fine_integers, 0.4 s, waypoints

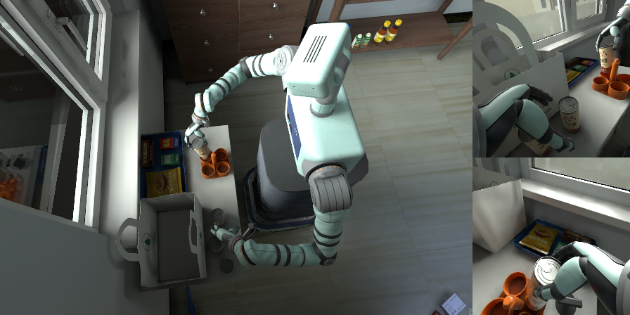R 439 -111 156, -23 51 -83, 96 1 -27, 45, tips 13 10 105, 18 67 105, 3 68 105. L 359 248 165, -14 -47 -87, -96 27 1, 74, tips 13 4 104, 18 -83 105, 3 -83 105. Base. Camera 341 417 1277, -5 -37 -93, -99 13 0
43940,-11105,15595,-18788,-17547,-2457,4536,1270,954,10472,1754,6699,10543,303,6802,10536,35878,24771,16511,16366,-21439,4097,7382,1279,385,10410,1773,-8259,10534,348,-8256,10523,0,0,0

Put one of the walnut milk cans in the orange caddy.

43859,-10999,15218,-18788,-17536,-2448,3076,1528,4169,9647,1693,4516,10047,329,5516,10228,35884,24854,16473,16363,-21438,4106,7337,1290,388,10408,1775,-8261,10537,347,-8224,10522,62,-51,1
